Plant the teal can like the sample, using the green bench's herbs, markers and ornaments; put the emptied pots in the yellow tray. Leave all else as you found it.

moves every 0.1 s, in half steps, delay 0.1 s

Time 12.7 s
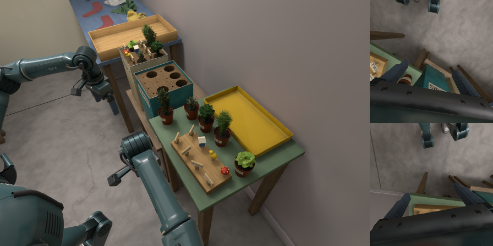C550 R468660318500600501424500565110e501617252 L416646395500600501424499565110e342603387

hold
R498496501503508501500 L500492500502490499500
R496492502505522502500 L500482500504476495500
R496486502510540501500 L496474502507458492500
R497480504512554501500 L493470504508444489500
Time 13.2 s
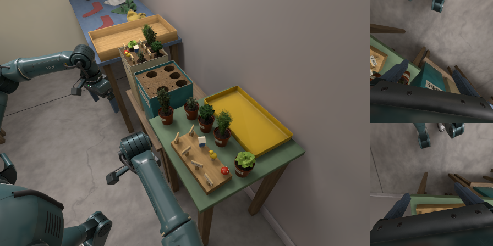C550 R468659319500600504432497573110e501617251 L416643395502600503416500555110e341602387

R499476503514562501500 L489470506509434488500
R499474503516564505500 L488472507511430487500e474476485
R501472502517568507500 L486476508510428485500e471476484
R501472502517568507500 L485482510510428481500e470482487
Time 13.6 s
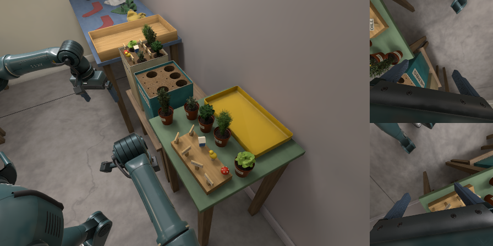C550 R468653319502599515473486595110e501614247 L414637396508599513400507507110e336598384

R502470504518566508500 L484486513510430481500
R502470504519566510500 L484486513511430478500
R504470503520566512500e494484476 L484488513510430476500
R504468503520566512500e494482476 L483490516511432474500
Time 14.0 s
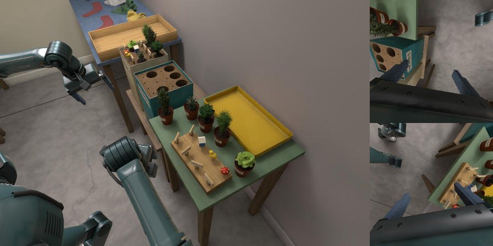C550 R468647320506596527524472593110e500612242 L410634399513595527413524456110e330595382

R505466504520566516500e495486478 L482492517512432471500
R506466503521564518500 L483492516510434467500
R508464502524564519500 L484492517509436466500
R507462501524562519500 L483494516510436463500
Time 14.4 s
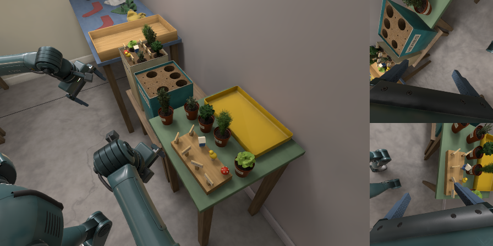C550 R470639321511591539569465563110e498609237 L406632403517589542454545424110e323594380

R505464502523560522500 L485492515509440459500e471500488
R508462502526560522500 L485492515508442457500
R509460500527560524500 L483492516508444455500
R509458500528558526500e492490477 L483492516508444452500
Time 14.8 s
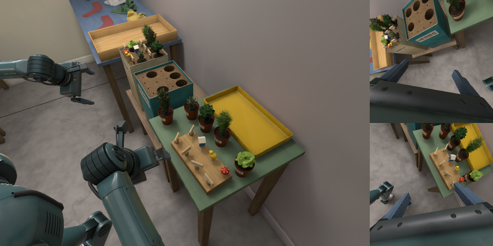C550 R471630321517585550594470518110e497607232 L403630407522579557508557418110e317594378

R509460500528554526500e491490480 L485490515508448448500
R509460500529554528500e495492482 L486486512508450443500e475522504
R509466500524544523500e495494487 L485486510507452442500e478530510
R506474499518532517500 L485486510506456440500
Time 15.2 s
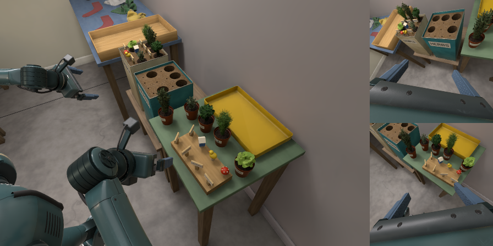C550 R473621321523577559596491473110e496606228 L400628410527565571560546435110e311598378

R504484498510520510500 L487484509506460440500
R502494499505508504500 L488482507505464443500
L488484504505472450500
L490488503503480460500
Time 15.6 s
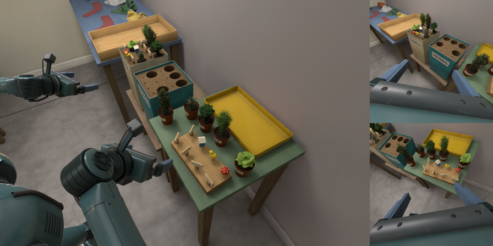C550 R474618320526574562592500461110e495605227 L397624411531549581590514458110e306603379

L494492501500488475500
R500500500
hold
hold
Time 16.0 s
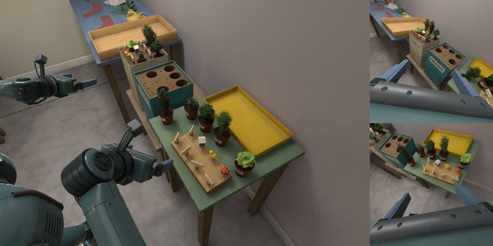C550 R474618320526574562592500461110e495605227 L396623412532544584594500465110e304606379

B501500500
B508497500
B520493500
B534488500
B545484500
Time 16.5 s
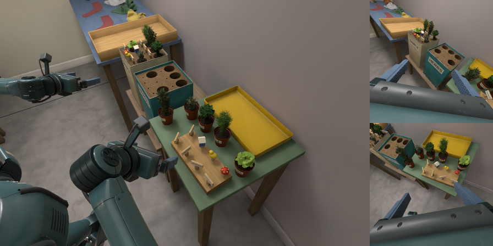C550 R479618323526574562592500462110e499605229 L401622414532544584593500464110e308606381

B552481500
B556480500
B555480500
B550482500
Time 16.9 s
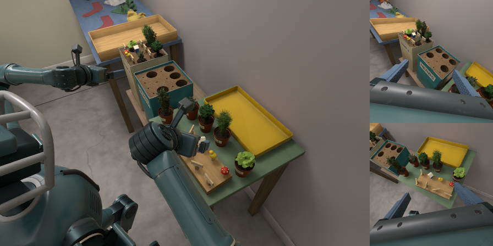C550 R501618336526574562592500462110e519605241 L423623427532544584593500464110e328606393

B544485500
B534488500
B521493500
L496498497502500499500 B508497500
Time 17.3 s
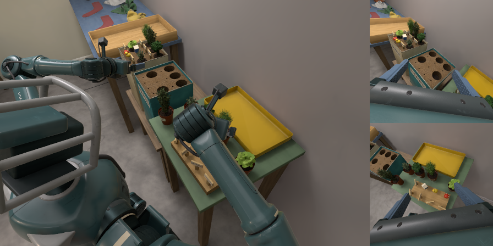C550 R518619346526575562592500462110e537605251 L439623437532545584593500465110e347606404

hold
hold
hold
hold
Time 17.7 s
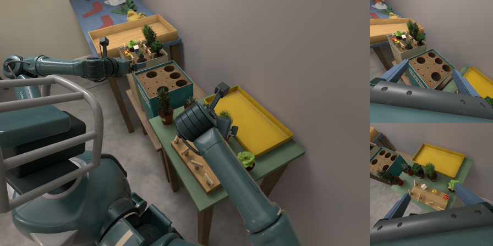C550 R518618346526574562592500462110e539605252 L440623437532544584593500465110e348606405

hold
hold
R500510500e500510500 L500510500e500510500
R500522500e500522500 L500522500e500522500
R500528500e500528500 L500528500e500528500
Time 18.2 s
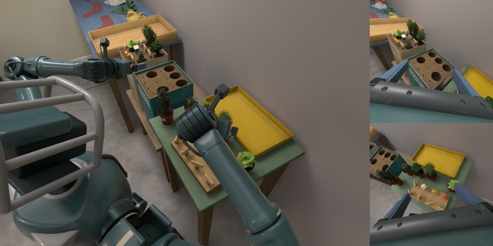C550 R518620346526574562592500462110e539606252 L440624437532544584593500464110e348607405

R500522500e500524500 L500522500e500524500
hold
hold
R500500500
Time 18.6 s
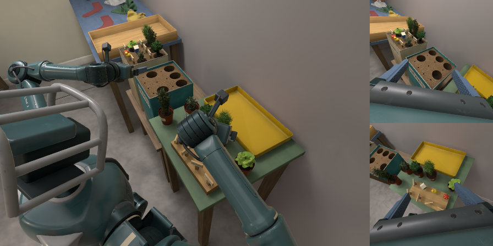C550 R518624346526574562592500462110e539611252 L440628437532544584593500465110e348611405

hold
hold
R490500507506490499485 L507482496500502500460
R483500514512480498500 L519466490500506500500
R477500517517474498500 L548480476498514501500
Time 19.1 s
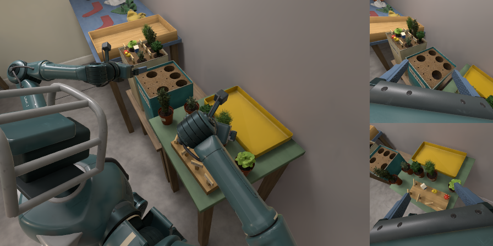C550 R517624347524573564593500464106e539611252 L440627437532544584593500464106e349610405

R476500518518472499500 L576508464496522502500
R476502518518474499500 L590524456497526504500e555472509
R476500518518474499500 L592526452497528504500e558472507
R475500516517472498500 L592526451496528502500e559480509
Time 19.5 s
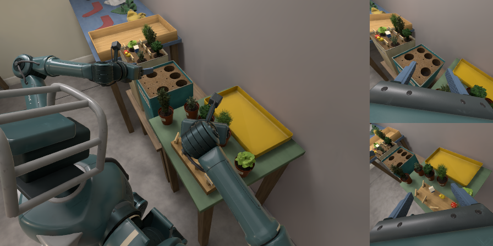C550 R512624351512564576599502483095e541617249 L455626430543546577587501451070e358605406

R475500516517472498500 L591528453496528502500e562486510
R476500515518474499500 L591528453496528502500e564490509
R480500513515478499500 L592528451496528502500e566494508
R489500508509488500500 L590526452496528502500e566498505
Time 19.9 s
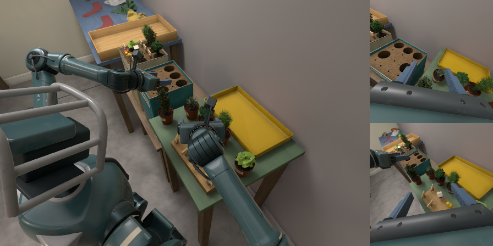C550 R507624354496553585600501504095e542622246 L475633419558549565575501434070e372601408

L588526452496528502500e565502503
L588528452496528502500e567504502
L584530454496526502500
L574544460497524504500
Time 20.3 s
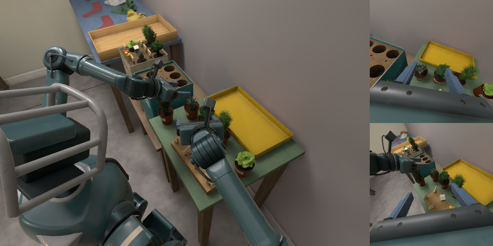C550 R505624355491550586600500510095e542623246 L495639407569552551559500419070e388601408

L558562469498520501500
R500500500 L533574482500512500500e537532510
L514578492e526532511
L504566495e518532513
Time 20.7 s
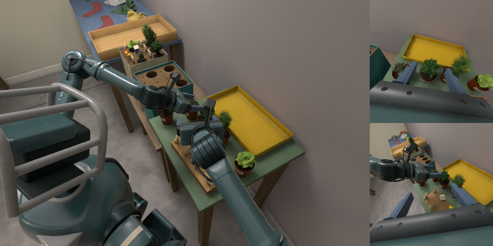C550 R505624355491550586600500510095e542623246 L507652400574554540547500412070e400606410

L500552500e510526510
L498528501e506516506
hold
L500500500
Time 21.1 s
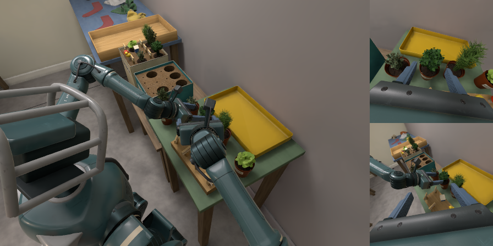C550 R505624355491550586600500510095e542623246 L508663400574554539547500412070e403612412

hold
L500500500
hold
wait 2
L513514507498500501497
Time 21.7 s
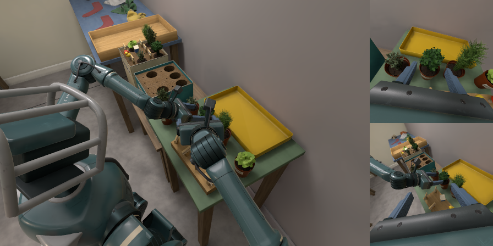C550 R505624355491550586600500510095e542623246 L508663400574554540547500412070e403612412

L528528514
L536534519500500500497
L536532519
L535528518500500500497e528518496
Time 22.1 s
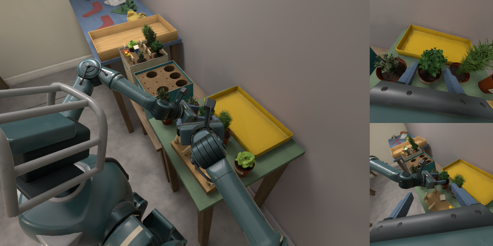C550 R505624355492550586600500510095e542623246 L514668403574554539547500412064e407616412

L529522516e522512495
L516512509500500500497e512508498
hold
L500500500499502498497
